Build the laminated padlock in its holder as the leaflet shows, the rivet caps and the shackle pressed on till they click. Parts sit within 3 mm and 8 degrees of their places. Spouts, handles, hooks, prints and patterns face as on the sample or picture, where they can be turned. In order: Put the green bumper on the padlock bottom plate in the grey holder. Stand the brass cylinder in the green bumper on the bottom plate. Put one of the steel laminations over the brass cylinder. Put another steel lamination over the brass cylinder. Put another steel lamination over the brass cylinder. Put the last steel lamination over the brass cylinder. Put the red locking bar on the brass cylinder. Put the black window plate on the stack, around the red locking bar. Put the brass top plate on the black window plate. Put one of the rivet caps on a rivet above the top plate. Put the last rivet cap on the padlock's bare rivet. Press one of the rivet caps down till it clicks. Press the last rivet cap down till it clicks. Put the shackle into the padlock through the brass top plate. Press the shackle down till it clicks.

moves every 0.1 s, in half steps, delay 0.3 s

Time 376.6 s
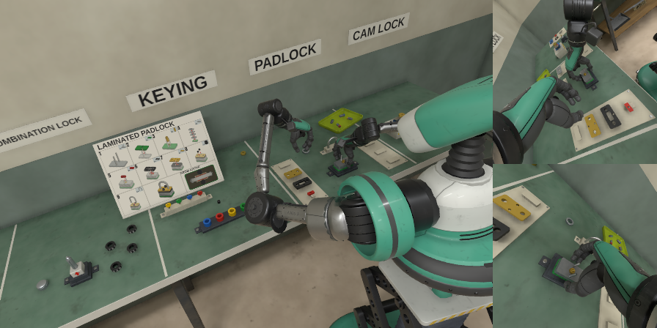C539 R569697488501600500460500592047t515516624i524578625m507578625r490540565l478539559e665649461 L527669479500600500409500459019t515470624i524436626m506436625r490460566l478461559e490665403

R529450551e524472499
R542468575e531484496 Le496494497
R550490588e531496494
R552500592e527500494
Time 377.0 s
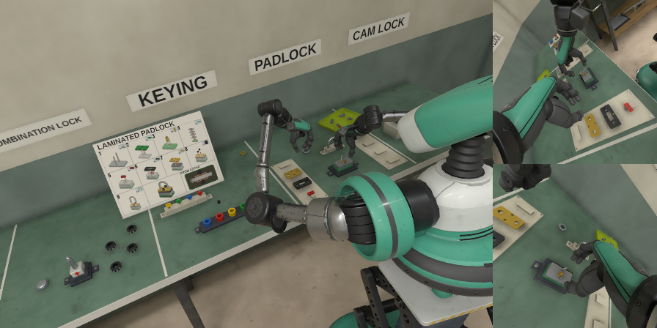C539 R571685492501600500460500592050t515515624i524579625m507579625r490540566l478539559e665644461 L526669479500600500409500459019t515470624i524436626m506436625r490460566l478461559e490665403

R552502592e521502495
R552502592e515502496
R552502592e508502497
R552502590e502500498
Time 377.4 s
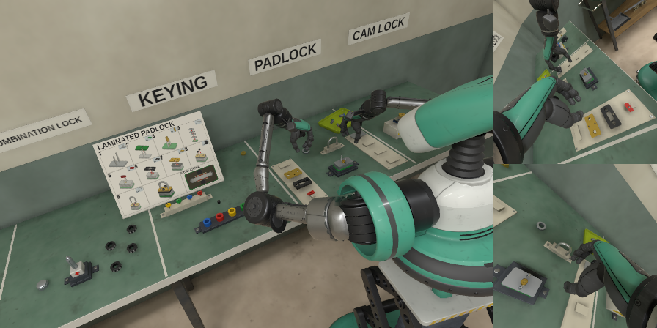C539 R581683510501600500460501592050t515515624i524579625m507579625r490540566l478539559e671642460 L527669479500600500409500459019t515470624i524436626m506436625r490460566l478461559e489664403

R549504586502500502500e496502501
R541518570e494508501
R531534553
R518542531
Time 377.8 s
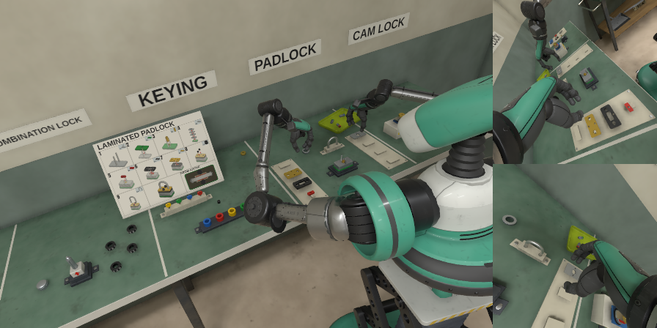C539 R592683529501600500460501592050t515515624i524579625m507579625r490540566l478539559e673642460 L527669479500600500409500459019t515470624i524436626m506436625r490460566l478461559e489664403

R508542515
R503530505
R500518500
R500508500
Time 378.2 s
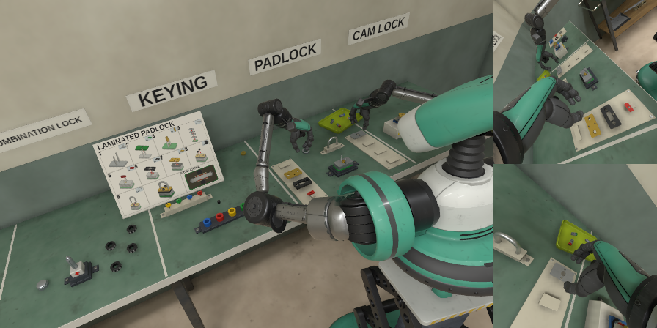C539 R597690539500600500460500592050t515515624i524579625m507579625r490540566l478539559e671645460 L527669479500600500409500459019t515470624i524436626m506436625r490460566l478461559e490664403

hold
hold
hold
R500506500t500503500i500499500m500499500
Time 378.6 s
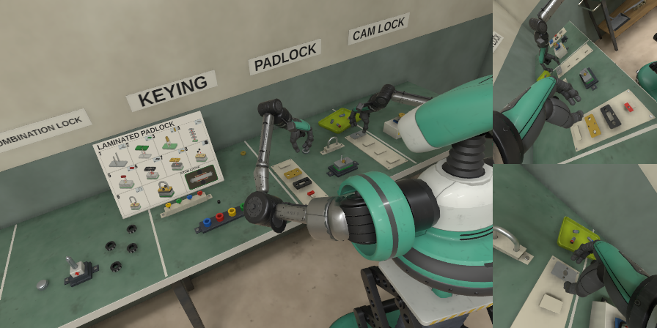C539 R598694540500600500460500592050t515515624i524579625m507579625r490540566l478539559e671647460 L527669479500600500409500459019t515470624i524436626m506436625r490460566l478461559e490664403

R500514500500498500500t501508499i500496500m500496499r500500498l501500499
R500524502t500503500i500499500m500498500r500500499l501500500
R500530502t500499500r500500501
R500528500i500501500r500500501l500500501
R498524500m500501500
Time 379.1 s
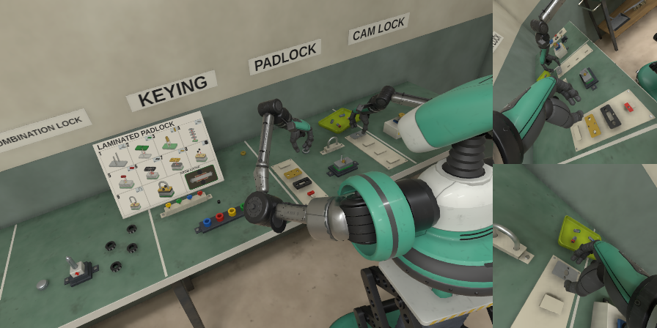C539 R597696540500600500459500591043t515519624i524577625m507577625r490540565l479539559e671648460 L527669479500600500409500459019t515470624i524436626m506436625r490460566l478461559e490664403

R500518500
R500510500
hold
hold
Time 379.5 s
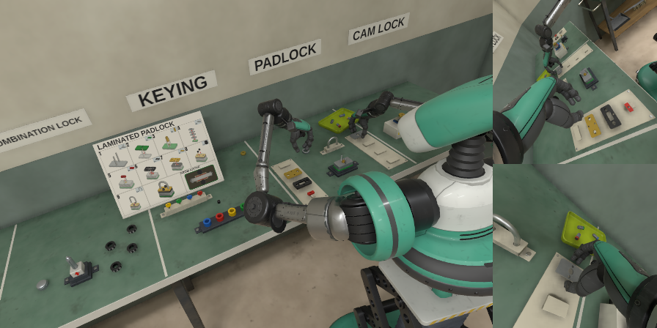C539 R597702540500600500459500591046t515517624i524577625m507577625r490540566l479539560e670650459 L527669479500600500409500459019t515470624i524436626m506436625r490460566l478461559e490664403

R500500498t500503500i500498500m500497500
Rt500508500i500492500m500492500
Rt500511500i500488500m500488500
Rt500505500i500498500m500498500l500500499
R500498500t501509498i499498499m499498498r500500497l500500498
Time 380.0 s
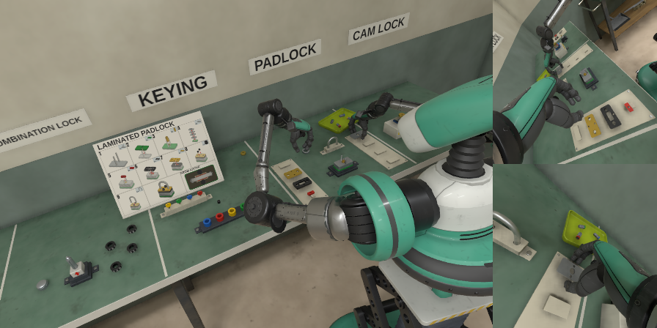C539 R597703540500600500459500591045t515517624i524577625m507577625r490540566l479539560e670651459 L527669479500600500409500459019t515470624i524436626m506436625r490460566l478461559e490664403

Rt501517495i499496498m499495497l501500497
Ri499493499r500500497
Rt501515496i499490498m500491497r500500497l501501497
Rt501514497m500491498r500500497
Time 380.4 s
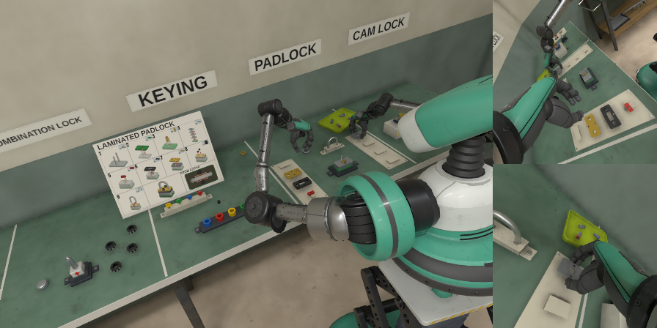C539 R597703540500600500459500591034t515522625i524571625m507571626r490540566l479539559e670651459 L527669479500600500409500459019t515470624i524436626m506436625r490460566l478461559e490664403

Rr500500497l500500498
Rr500500497l500500498
hold
R500488500t501516496i500493499m500493498r500501497l500501498
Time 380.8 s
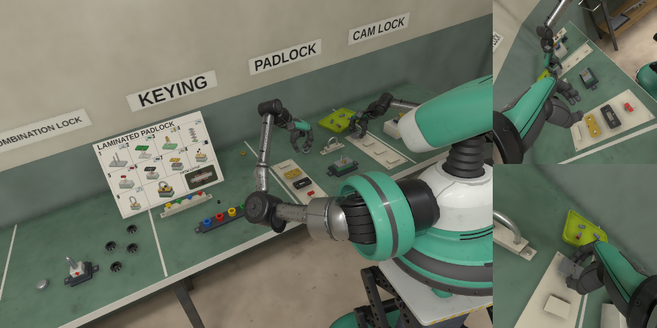C539 R597703540500600500459500591031t515525624i523571625m506571625r490540562l479539556e670651459 L527669479500600500409500459019t515470624i524436626m506436625r490460566l478461559e490664403

R500474500
R500452498e503474505
R497434492r499501499l500501499
R488424474
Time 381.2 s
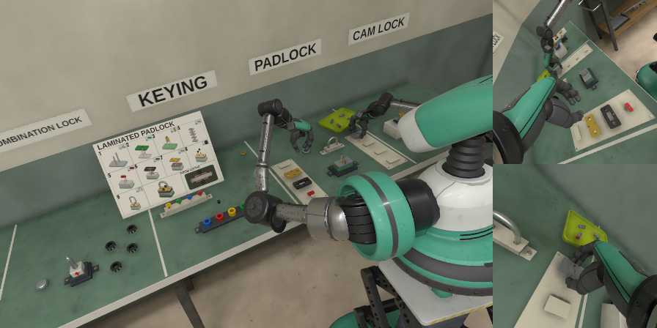C539 R597702540500600500459500591032t515524624i523570625m506570625r490540558l479540553e670651459 L527669479500600500409500459019t515470624i524436626m506436625r490460566l478461559e490664403

R478430455
R465450430i499492498r500502499l500501499
R456474411
R451490400e508494499
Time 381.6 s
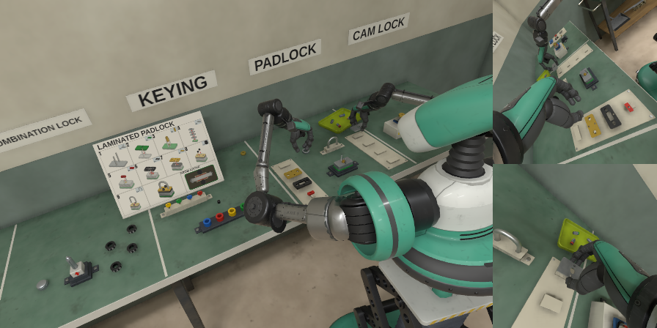C539 R596690538500600500459499591032t515524624i524570625m506570625r490541557l478541552e671645460 L527669479500600500409500459019t515470624i524436626m506436625r490460566l478461559e490664403

R452498398e502494500
R450500398e492498503
R451500402e485500504
R456500411e481500505
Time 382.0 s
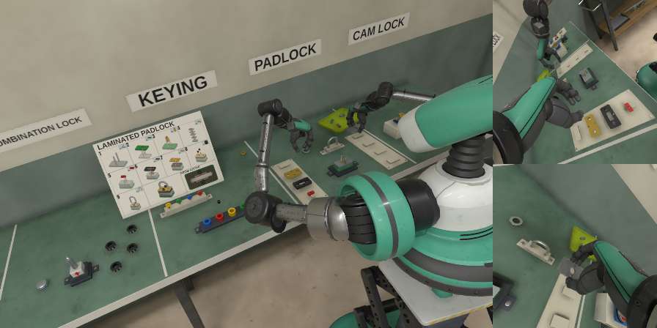C539 R588683521500600501459499591031t515524624i524570625m506570625r490543556l478542551e674643459 L527669479500600500409500459019t515470624i524436626m506436625r490460566l478461559e490664403

R462498424e479498505
R470500439
R478504455
R486510472
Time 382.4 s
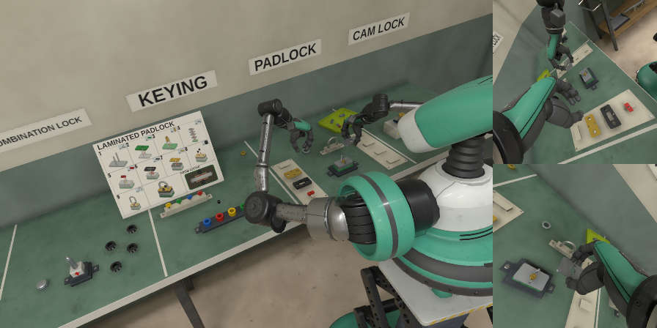C539 R579683503500600501459499591031t515524624i524570625m506570625r490543556l478542551e672643460 L527669479500600500409500459019t515470624i524436626m506436625r490460566l478461559e489664403

R494510487
R500508498
hold
R500500500500502500500
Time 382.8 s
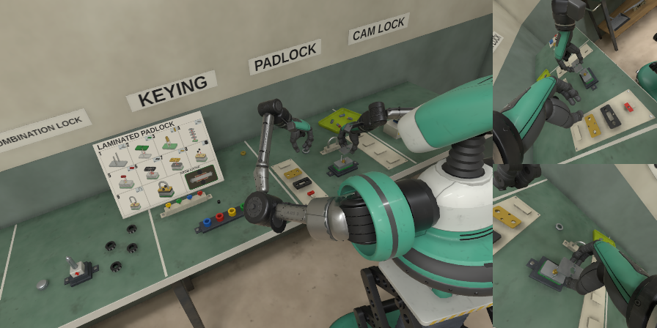C539 R573684491500600500459500591031t515524624i524570625m506570625r490543556l478542551e669643461 L527669479500600500409500459019t515470624i524436626m506436625r490460566l478461559e490664403

hold
hold
hold
R495502495
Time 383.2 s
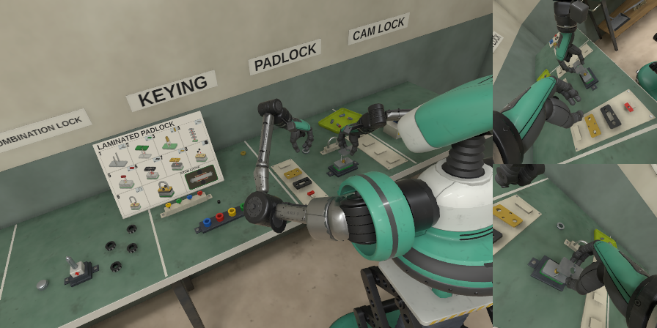C539 R573685490500600500459500591031t515524624i524570625m506570625r490543556l478542551e669644461 L527669479500600500409500459019t515470624i524436626m506436625r490460566l478461559e489664403

R487508492502500500500
R481512489
R481512489
R489512492
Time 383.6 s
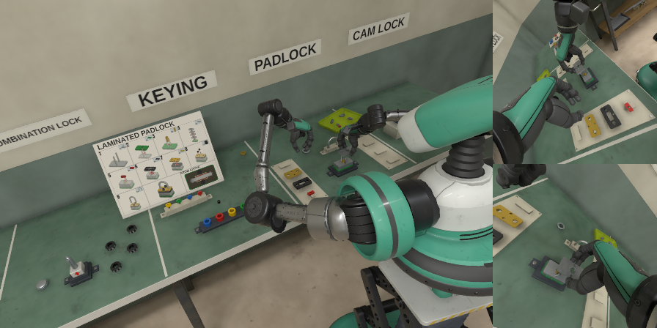C539 R572686490500600500460500592031t515524624i524570625m506570625r490543556l478542551e668644461 L527669479500600500409500459019t515470624i524436626m506436625r490460566l478461559e489664403

R494512497
R498510500
R500510500
R502510498
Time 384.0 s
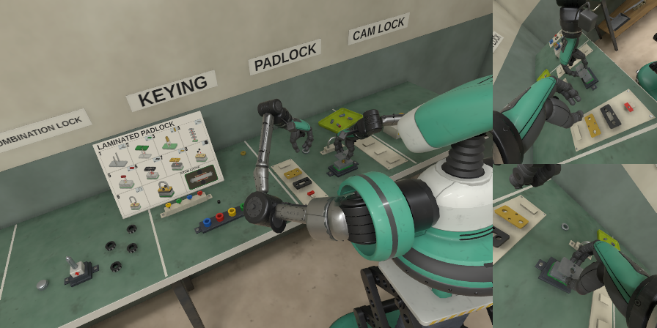C539 R569689488500600501460499592031t515524624i524570625m506570625r490543556l478542551e665645461 L527669479500600500409500459019t515470624i524436626m506436625r490460566l478461559e489664403

R502510498
hold
R500500500
hold
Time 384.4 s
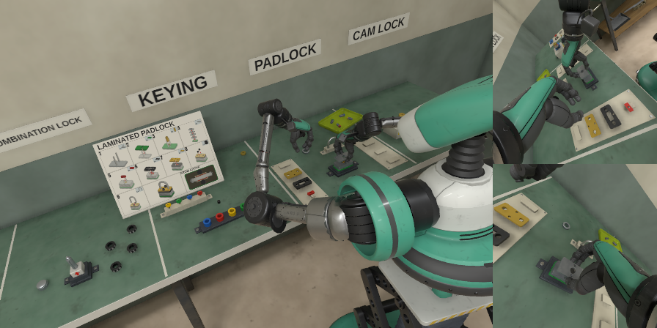C539 R569691488500600501460499592031t515524624i524570625m506570625r490543556l478542551e665647461 L527669479500600500409500459019t515470624i524436626m506436625r490460566l478461559e489664403

hold
R500504500
R500510500
R500516500
R500518500
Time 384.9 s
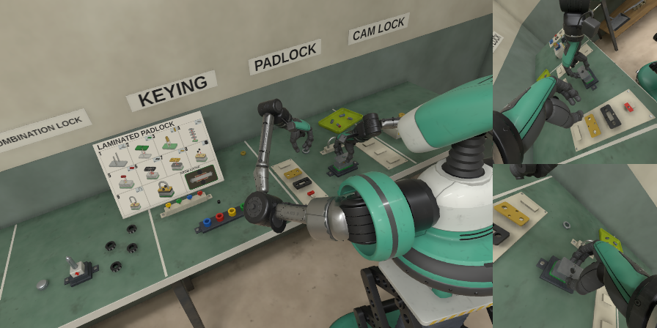C539 R569692488500600501460499592031t515524624i524570625m506570625r490543556l478542551e665647461 L527669479500600500409500459019t515470624i524436626m506436625r490460566l478461559e489664403

R500514498
R500508498t501512497i499494498m500494498
Rt500504499i500498499m500498499
Rt500499500i500501500m500501500
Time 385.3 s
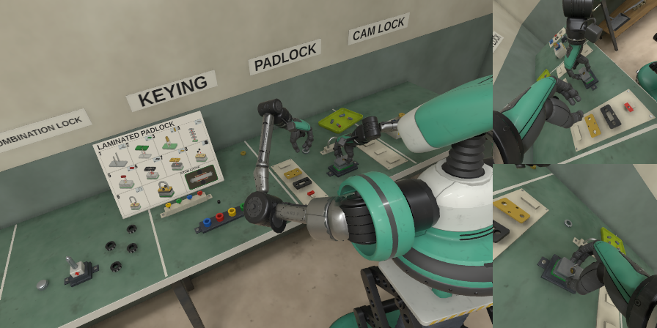C539 R569695488500600501460499592031t515524624i524570625m506570625r490543556l478542551e665648461 L527669479500600500409500459019t515470624i524436626m506436625r490460566l478461559e489664403

R500500500t500499500
Rt500499500i500502500m500502500
Rt500498500i500503500m500503500
Rt500495500i500505500m500505500r500499501l500499501
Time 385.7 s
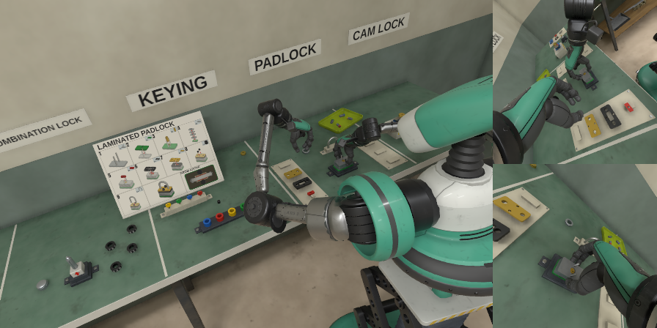C539 R569696488500600501460499592034t515523624i524571625m507571625r490543556l478542551e665649461 L527669479500600500409500459019t515470624i524436626m506436625r490460566l478461559e489664403

Ri500503500m500503500r500499502
Rr500498506l501498505
Rr500499504l501499503
Rl501499506
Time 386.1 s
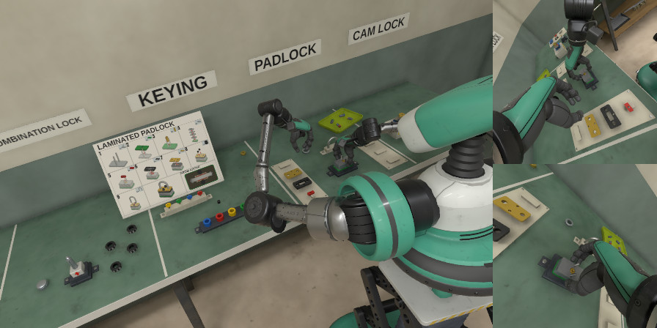C539 R569696488500600501460499592040t515520624i524574625m507575625r490543556l478542551e665649461 L527669479500600500409500459019t515470624i524436626m506436625r490460566l478461559e489664403

Rr500498503
Rr500498503l500499504
Rr500499503
Rr500500502
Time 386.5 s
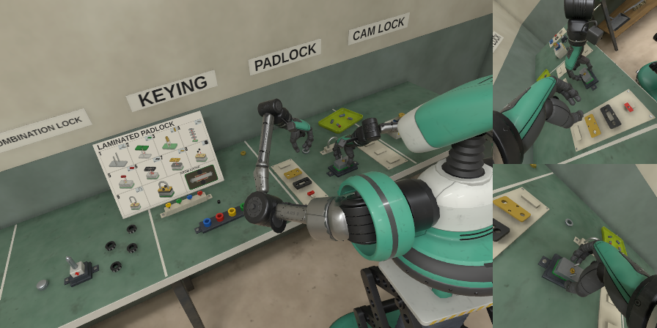C539 R569696488500600501460499592044t515517624i524576625m507576625r490541561l478540555e665649461 L527669479500600500409500459019t515470624i524436626m506436625r490460566l478461559e489664403

R500498500 L500500498t500503500i500497500m500497500
R500488500r500501501e502488502 L501504490t500509500i500492500m500491500
R500474500t500497500i500503500m500503500r500501501 L505512480t500509500i500491500m500491500
R502452498t500492500i500509500m500509500 L508524461
R508434499t500487500i500514500m500514500 L510534443t500503500
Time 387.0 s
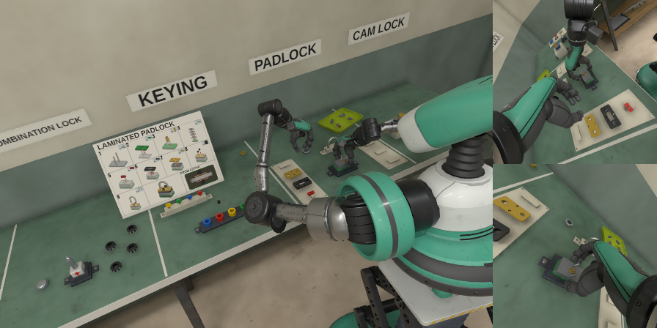C539 R569696488500600501460499592044t515517624i524576625m507576625r490539565l478539559e665649461 L527669479500600500409500459019t515470624i524436626m506436625r490460566l478461559e489664403

R533430499t501484500i500516500m500516500 L514546427
R561436498 L517554420
R589452500500502500500e584478479 L516560430
R605466501t500498500e597482469 L512562447
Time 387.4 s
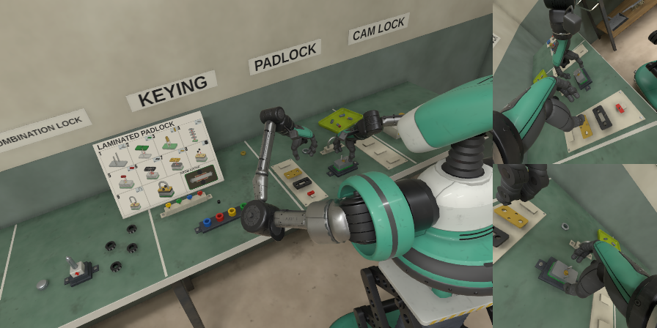C539 R569687488500600501460499592060t514510624i524584625m507585625r490540566l478539559e666645461 L528674471500600500409500459037t515479624i524427626m506427625r490460566l478461559e487668395

R611474500498500500500e605488458 L506556469
R611478500e602492450 L504550484
R611476501 L501534496
R607476501 L500522498
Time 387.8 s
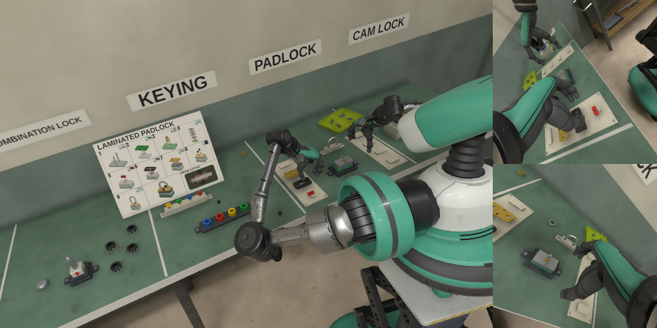C539 R586676488499600502461498592082t515498624i524595625m507595625r490540566l478539559e681640457 L531686457500600500409500459038t515480624i524427626m506427625r490460566l478461559e482671378

R597478500498500500500
R585482500
R569486500 L500500500
R553488499
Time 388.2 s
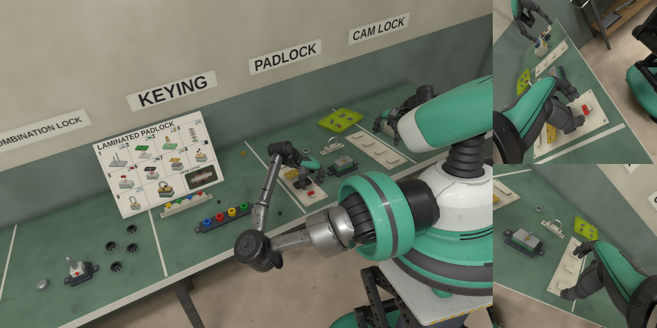C539 R609672488499600501460499592082t515498624i524595625m507595625r490540566l478539559e702639445 L531694455500600500409500459038t515480624i524427626m506427625r490460566l478461559e482672373

R534492501498500498500
R520494501
R510496501
hold
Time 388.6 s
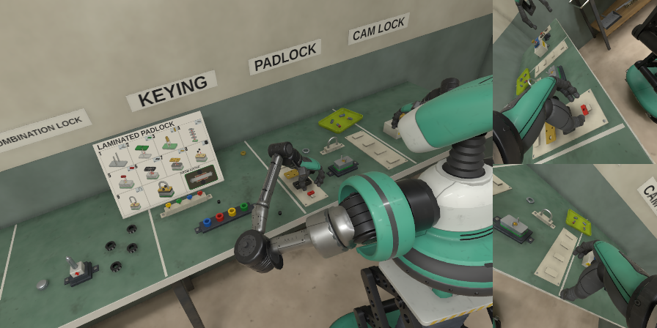C539 R624668488499600501460499592082t515498624i524595625m507595625r490540566l478539559e712638434 L531695455500600500409500459038t515480624i524427626m506427625r490460566l478461559e482672373

R500500500
hold
hold
hold
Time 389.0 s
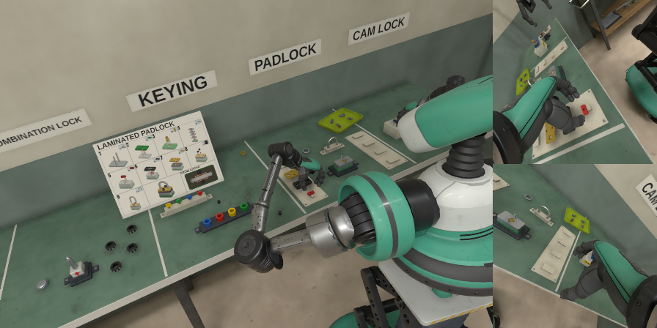C539 R627668488500600500460500592082t515498624i524595625m507595625r490540566l478539559e714637432 L531695455500600500409500459038t515480624i524427626m506427625r490460566l478461559e482672373

L500506500t500499500i500502500m500501500
L500514500
L500524500
L498530500
L498528500
L500522500
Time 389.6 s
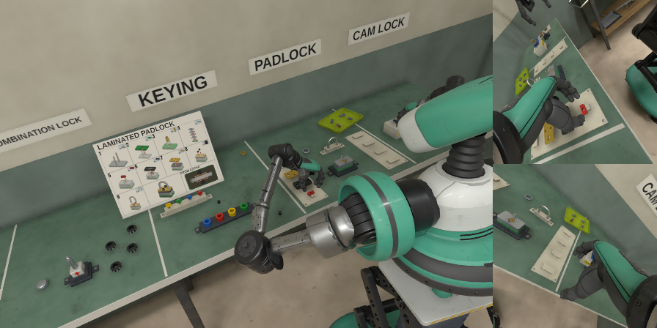C539 R627668488500600500460500592082t515498624i524595625m507595625r490540566l478539559e714637432 L531697455500600500409500459036t515479624i524428626m506428625r490460566l478461559e482673373

L500516500
L500510500
L500504500
hold
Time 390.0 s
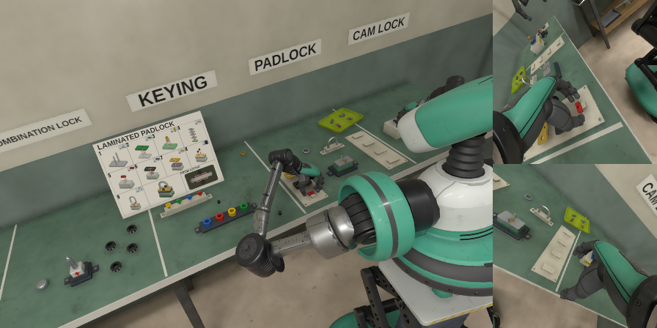C539 R627668488500600500460500592082t515498624i524595625m507595625r490540566l478539559e714637432 L531702455500600500409500459035t515479624i524428626m506428625r490460566l478461559e483674371

hold
Lt500495500i500506500m500505500
Lt500489500i500512500m500511500
Lt500489500i500506500m500511500
Lt500496500i500506500m500505500
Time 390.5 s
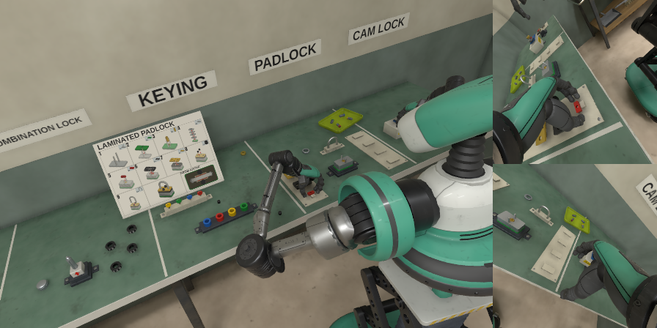C539 R627668488500600500460500592082t515498624i524595625m507595625r490540566l478539559e714637432 L531703455500600500409500459035t515479624i524428626m506428625r490460566l478461559e483674371

L500500500i499503499m500501499
Lt501493498i499505499m500503498r500499498l501500498
Lt501489497i499505498m500504498r500500497
Lt501491497l501500497
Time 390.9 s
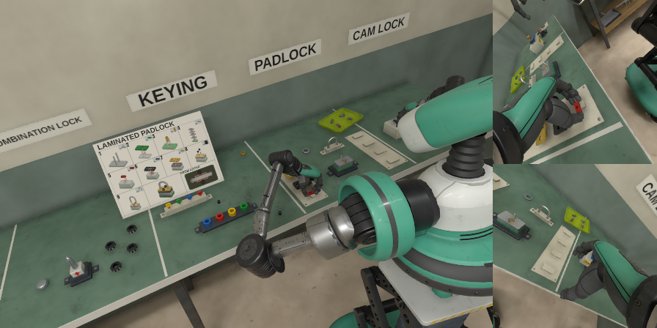C539 R627668488500600500460500592082t515498624i524595625m507595625r490540566l478539559e714637432 L531703455500600500409500459022t515473625i524437626m506435626r490460566l478461559e483674371

Lt500494498i499503499m500503499r500500497
Li500501500m500505498r500500497l500500498
Lr500500497l500500498
Lt499495499r500500497l500500498
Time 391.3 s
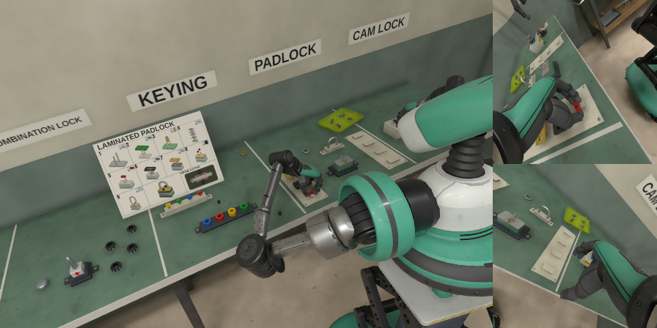C539 R627668488500600500460500592082t515498624i524595625m507595625r490540566l478539559e714637432 L531703455500600500409500459018t516470624i524439625m506435626r491460563l479461557e483674371

hold
L500494500r499499498l500499498
L500486500
L500468500
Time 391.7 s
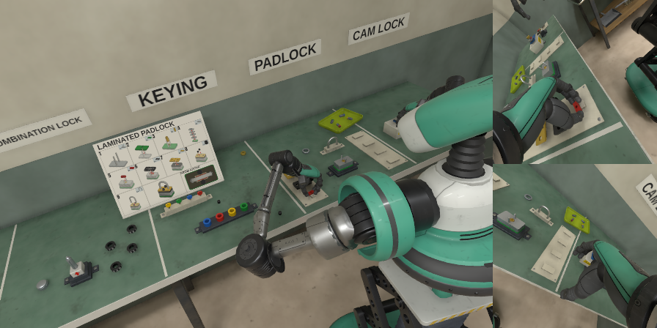C539 R627668488500600500460500592082t515498624i524595625m507595625r490540566l478539559e714637432 L531703455500600500409500459019t516471624i524439625m506435625r491460560l479461555e483674371

L502448500t498495499r500498499l500499499
L511434510
L525430524
L545442541
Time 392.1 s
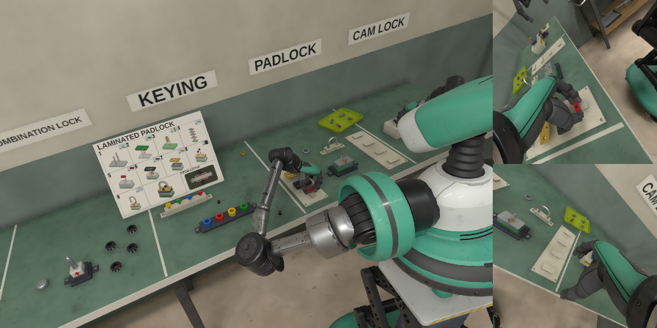C539 R627668488500600500460500592082t515498624i524595625m507595625r490540566l478539559e714637432 L531699455500600500409500459019t516471624i524440625m506435625r490459558l478460553e483673372

L563462557
L575482567
L579492572
L579498570t500493498m500505498
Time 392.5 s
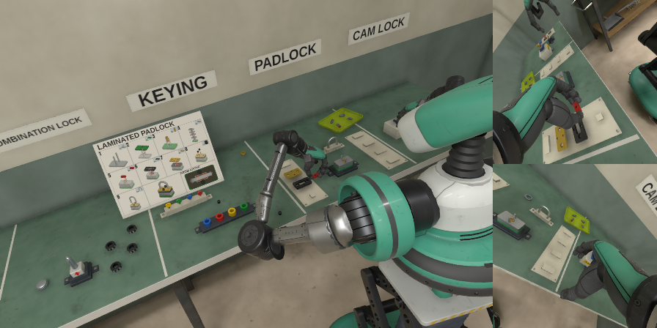C539 R627668488500600500460500592082t515498624i524595625m507595625r490540566l478539559e714637432 L536687460500600500409500459019t515471624i524440625m506435625r490458557l478459552e484673383

L577500569t500492498m500506498r500499499l500499499
L572500565t500491498
L563500557502498498500t500491498i499502500m500508498
L550506545m500508497
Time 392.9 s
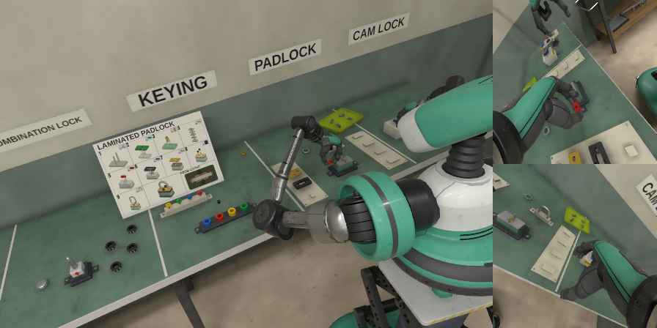C539 R627668488500600500460500592082t515498624i524595625m507595625r490540566l478539559e714637432 L552684474500600499409499459019t515471624i524440625m506435625r490458557l478459552e495674402

L536514533
L522518519
L509518507t499492498i500501499m499507497r500500499
L502512502t499494499i501500500m499506498
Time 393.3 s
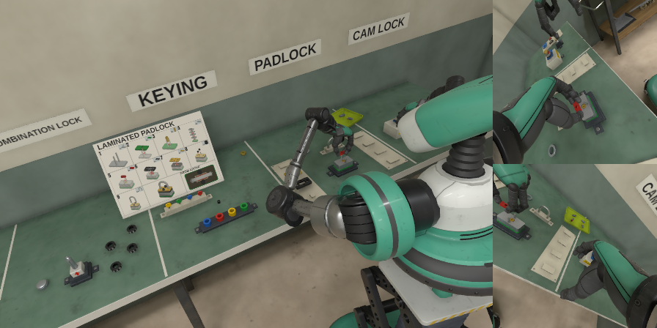C539 R627668488500600500460500592082t515498624i524595625m507595625r490540566l478539559e714637432 L567685487500600500409500459018t515471624i523440626m507435626r490457556l478458551e505673415

Lr499500500
Lm500506498l501501501
Li499502499r500500501
L500500498
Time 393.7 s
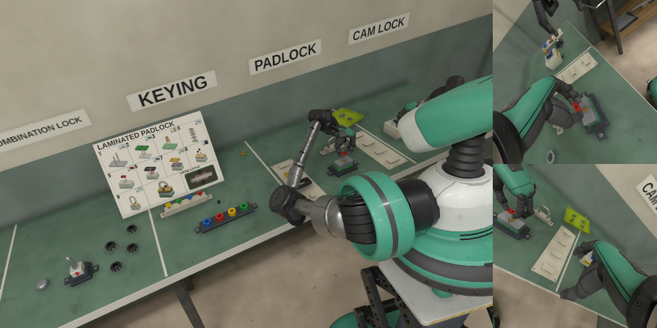C539 R627668488500600500460500592082t515498624i524595625m507595625r490540566l478539559e714637432 L569688489500600500409500459018t515471624i524440625m506435625r490457556l478458551e508674416

hold
Lt499493498
hold
hold
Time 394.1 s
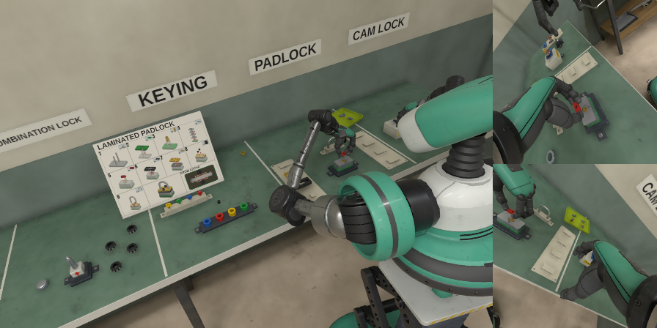C539 R627668488500600500460500592082t515498624i524595625m507595625r490540566l478539559e714637432 L569688489500600500409500459018t515471624i523441625m506435625r490457557l478459552e508674416

L500506498502514500500
L501512496502526502500
L503518496502522502500
L502522498
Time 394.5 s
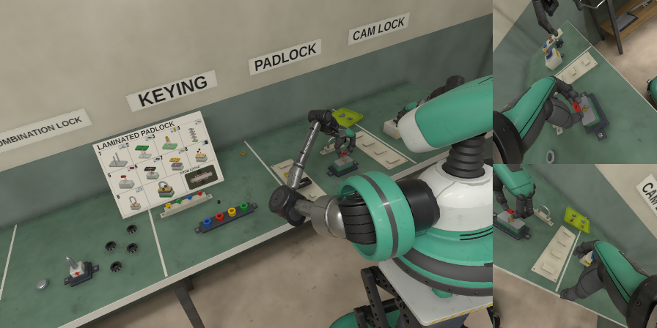C539 R627668488500600500460500592082t515498624i524595625m507595625r490540566l478539559e714637432 L569688489500600500409500459018t515471624i523441625m506435626r490457557l478459552e508674416

L500520498500504500500
L498514500
L500510500
L500510500
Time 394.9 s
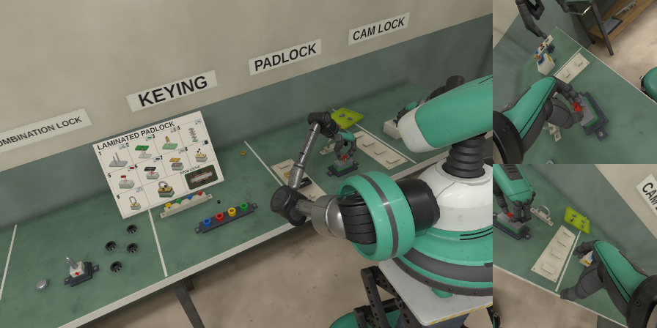C539 R627668488500600500460500592082t515498624i524595625m507595625r490540566l478539559e714637432 L569693488499600501404500471018t515471624i523441625m506435626r490457557l478459552e509675416

hold
hold
hold
Lt499497499m500503499
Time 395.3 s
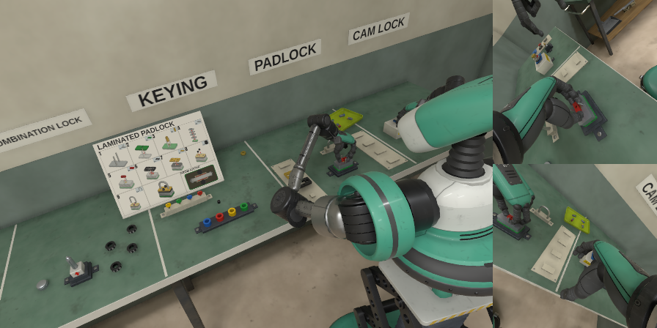C539 R627668488500600500460500592082t515498624i524595625m507595625r490540566l478539559e714637432 L569695488499600501404500472018t515471624i523441625m506435626r490457557l478459552e509676415

Lt500501500i500501500m500501500
Li500499500m500499500
Lt500501500i500498500m500498500
Lt500502500i500497500m500497500
Lt500503500i500496500m500497500
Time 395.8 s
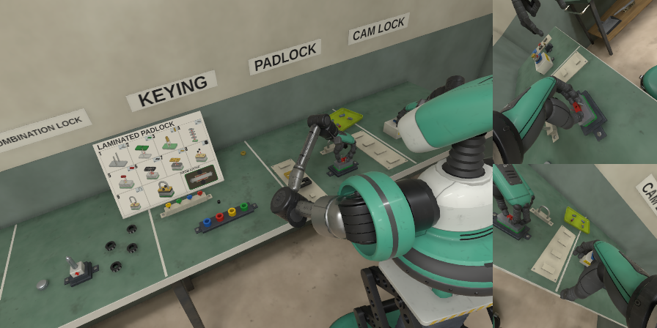C539 R627668488500600500460500592082t515498624i524595625m507595625r490540566l478539559e714637432 L569695488499600501404500472019t515472624i523441625m506435626r490457557l478459552e509676415

Lt500507500i500490500m500494499r500501502l500501502
Lt500508500r500503504l500501504
Lt500507500m500498500r500503504l500501503
Lr500502504l501502503
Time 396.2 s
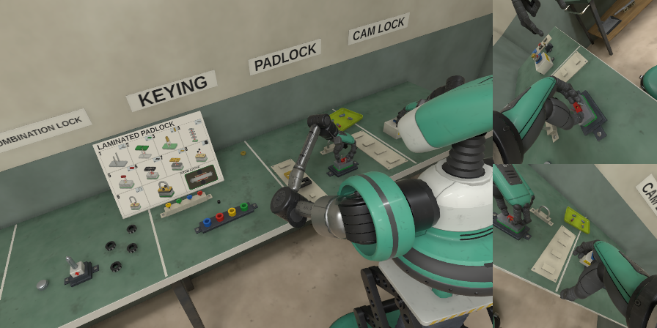C539 R627668488500600500460500592082t515498624i524595625m507595625r490540566l478539559e714637432 L569695488499600501404500472024t515474624i523437625m506431626r490457557l478459552e509676415

Lr500501503l501501503
Li500499501
Lt500498500r500499503l500499503
Lt501493500i500501500m500503499r500499501l500499501
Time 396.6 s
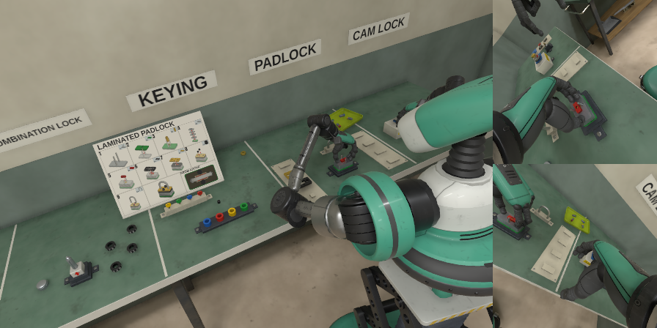C539 R627668488500600500460500592082t515498624i524595625m507595625r490540566l478539559e714637432 L569695488499600501404500472037t515481624i523430625m506428625r490460562l478461556e509676415

Lt501488498i500504499m500505498r500499498l500499498
L500496500l501500497
L500488498t499503501i500498501m501498501r500500502l500500501
L498472498i500496501r500500502l500500502
L494454497r500500502l500500502
